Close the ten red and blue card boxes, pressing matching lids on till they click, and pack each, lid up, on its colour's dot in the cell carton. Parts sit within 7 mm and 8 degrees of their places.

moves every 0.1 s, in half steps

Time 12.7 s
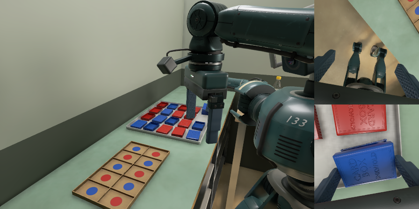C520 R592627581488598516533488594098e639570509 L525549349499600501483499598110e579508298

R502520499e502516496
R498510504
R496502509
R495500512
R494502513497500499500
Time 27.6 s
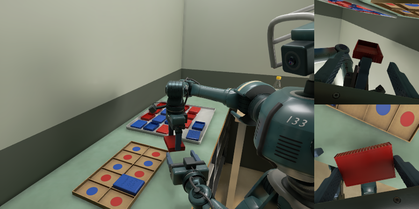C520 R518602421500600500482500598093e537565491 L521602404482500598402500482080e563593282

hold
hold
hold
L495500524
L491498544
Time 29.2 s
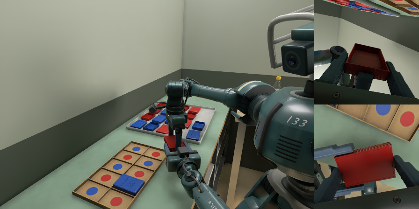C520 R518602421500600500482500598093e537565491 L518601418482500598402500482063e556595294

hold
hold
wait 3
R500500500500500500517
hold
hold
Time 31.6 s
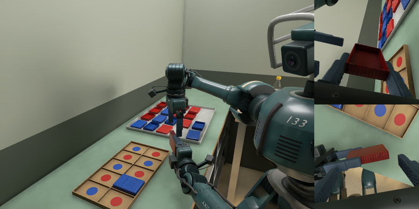C520 R518586421500600500482500598110e538553490 L518601418482500598501600500062e552585294

L500500500518500391500
L500498500519500392500e490464506
L500498500519500395500
L500500500518500402500
L500500500516500410500e492470509
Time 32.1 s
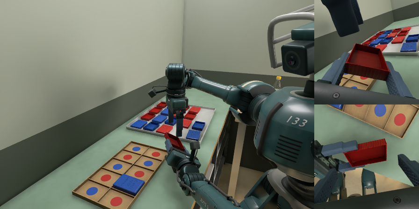C520 R518586421500600500482500598110e538553490 L518601418482500598585550515062e549576296

L500500500512500429500
L500500500510500448500
L500500500506500467500
hold
hold
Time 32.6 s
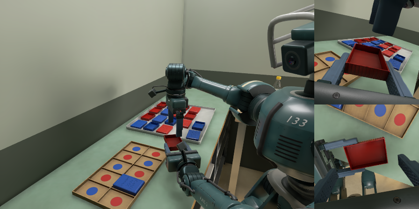C520 R518586421500600500482500598110e538553490 L518601418482500598598500518062e548572297

hold
R500522500
R500546500500502500500
R500558500
R498554501500502500500
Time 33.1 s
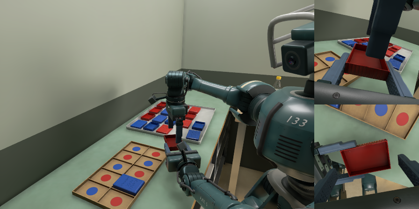C520 R518595421500600500483500599110e538557491 L518601418482500598598500518062e548572297

R500540500
R500526500
R500512500
hold
hold
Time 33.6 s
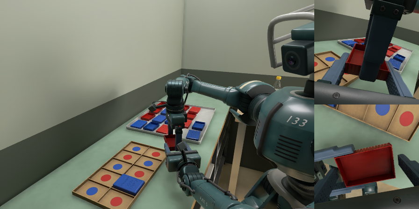C520 R518601421500600500483500599110e538559492 L518601418482500598598500518062e548572297

R500500500500500500472
hold
hold
hold
hold
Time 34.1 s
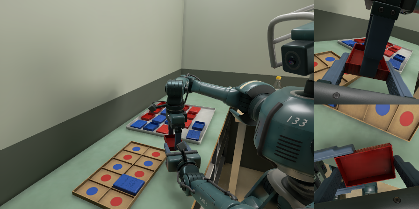C520 R518601421500600500483500599093e538560492 L518601418482500598598500518062e548572297

hold
hold
hold
L500500500500500500517
hold
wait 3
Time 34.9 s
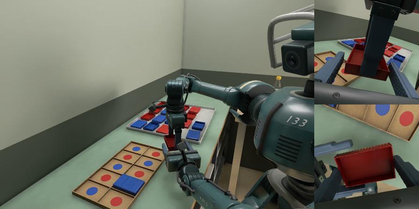C520 R518601421500600500484500599093e538560492 L518601418482500598598500518079e548572297

hold
R500488500 L502500487e501488497
R500470500 L506500469
R504458516500504500500 L510500444
R508458546500510500500 L515500418
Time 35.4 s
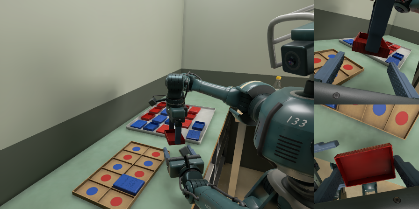C520 R518596422500600500485500599093e539558492 L519601411482500598598500518079e551569293

R513468580500514500500 L520498397
R517484607500518500500 L523500383e555450430
R522498623500520500500 L524500376e568458425
R524506627502520499500 L522498381e580488422
R521514626502520499500 L520500394e585508427
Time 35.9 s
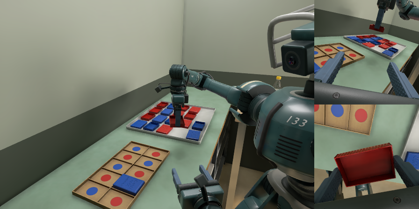C520 R523592451500600500501500600093e561561511 L525601380481500598598500519079e568561272

R520522624502520499500 L517502412e574512444
R521532626502522499500 L513500433e555512464
R521540622502522499500 L509500456e541508475
R519550615502520499500 L504502475e523508487
R518562609500520500500 L501502490e509506495
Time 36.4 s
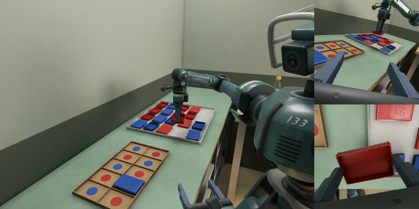C520 R530603487501600500523500597093e591567521 L528601364482500598598500518079e582564262

R515572595501520502500 L499500498500502500500
R513582580503520501500e558506497
R511584556503516501500e537508497
R505582534501514502500
R503570517500512500500
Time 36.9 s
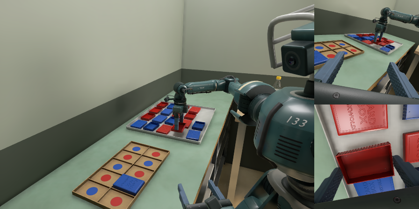C520 R532625503500600500538500592093e605568521 L528601364482500598598500518079e582564262

R502558508500508500500
R501544502
R499528498
R499518498
hold
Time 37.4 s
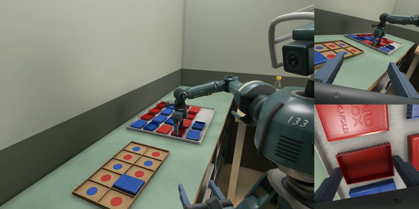C520 R532632504500600500540500592093e604567521 L528601363482500598598500518079e582564262

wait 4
L498500504
hold
hold
L497500502
hold
hold
R498502501500500500500
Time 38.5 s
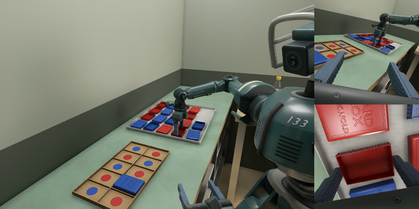C520 R532632504500600500540500592093e604567521 L528601364482500598598500518079e582564262

hold
hold
hold
R500500500
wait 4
R500500500500500500512
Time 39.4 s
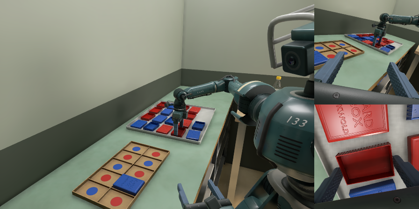C520 R532632504500600500540500592093e604567521 L528601364482500598598500518079e582564262

hold
hold
hold
R500488500
R502468499499500498500
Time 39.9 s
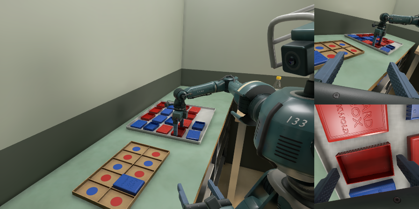C520 R532632504500600500540500592105e605567521 L528601364482500598598500518079e582564262

R511454515
R523450544
R536464572
R545482592500502500500e554504490
R545498592e547510489
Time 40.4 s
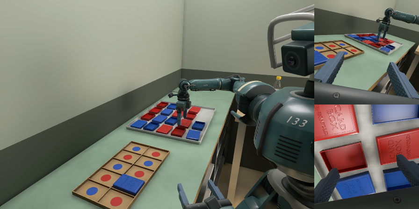C520 R540621518500600500541500591105e614567519 L528601364482500598598500518079e582564262

R538506580
R529508559
R520506539
R511502524
hold
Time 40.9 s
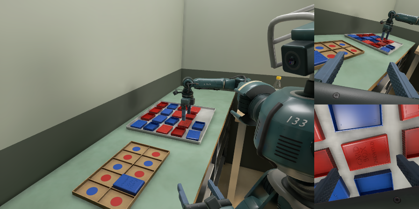C520 R547622532500600500541500591105e620568518 L528601364482500598598500518079e582564262

R501500502
hold
hold
R494520501500500500505
R490538503
R495546503
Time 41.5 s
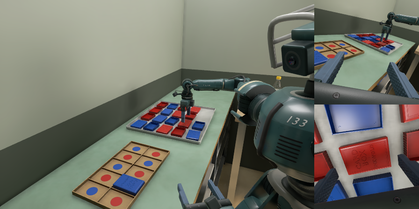C520 R546626533500600500541500591110e619568518 L528601364482500598598500518079e582564262

R498544501e496508500
R500534500
R500522500
R500510500
hold
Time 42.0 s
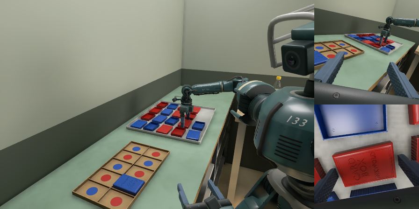C520 R546634533500600500541500591110e618569518 L528601364482500598598500518079e582564262

R500500500
hold
R500500500501502502477
hold
R500500500500500500500
hold
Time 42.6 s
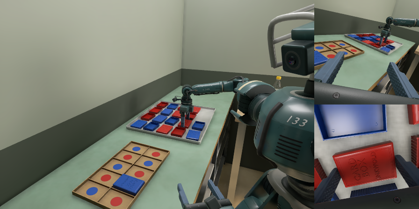C520 R546634533500600500542500591098e618569518 L528601364482500598598500518079e582564262

R500498500
R500480500
R499458498
R498436492504500502500
R494422481507500505500e508500498
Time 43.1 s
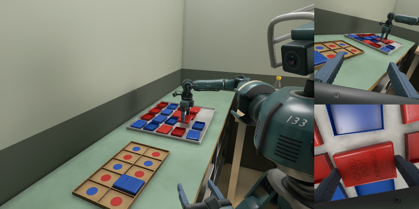C520 R545623532498600502542499591098e619567518 L527601364482500598598500518079e582564262

R486424451510500506500e506504499
R478438421513498506500e492500502
R474464405513498506500e487496505
R475488404511498507500e478500506 L500500500
R479502418510500506500
